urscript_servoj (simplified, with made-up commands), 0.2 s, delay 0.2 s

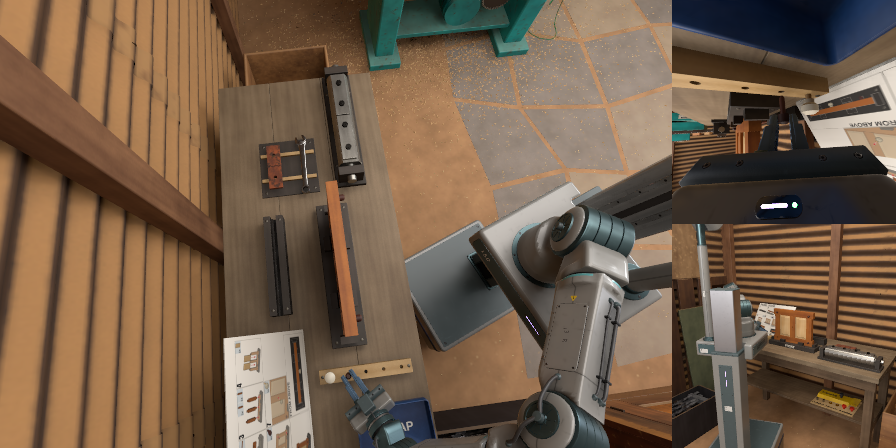R joints -37 73 -24 79 -38 57 -45, 631 33 74, 13 -83 -54, 99 15 0, 15. Torso joints 608. Base. Camera 602 -89 1072, -14 -26 -96, -88 48 0
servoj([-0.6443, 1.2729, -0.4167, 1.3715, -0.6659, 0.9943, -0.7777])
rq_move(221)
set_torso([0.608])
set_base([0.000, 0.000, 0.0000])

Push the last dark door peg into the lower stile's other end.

servoj([-0.7299, 1.1954, -0.5066, 1.5165, -0.6484, 0.9244, -0.5165])
rq_move(254)
set_base([0.000, 0.000, 0.0002])
